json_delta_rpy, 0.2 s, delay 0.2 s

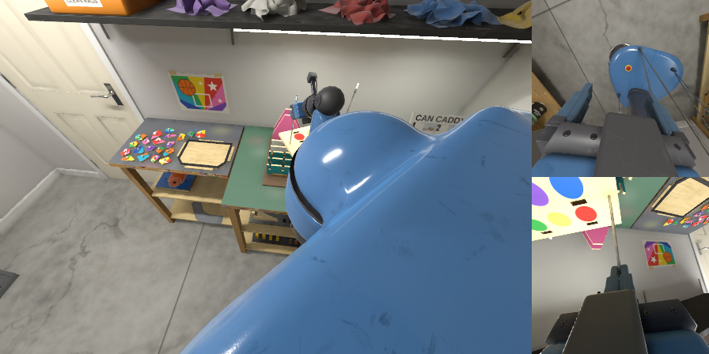R 387 -629 1234, 66 -39 -64, 51 86 0, 5. L 172 220 791, 0 0 -100, 5 -100 0, 94. Base. Head -52 52. Camera 78 -61 1655, 38 -49 -79, -79 -62 0

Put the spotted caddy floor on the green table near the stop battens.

{"right": {"position": {"x": 20.8, "y": 28.5, "z": -2.8}, "rotation": {"roll": 0.2, "pitch": 0.1, "yaw": 4.9}, "grip": 0.00}}
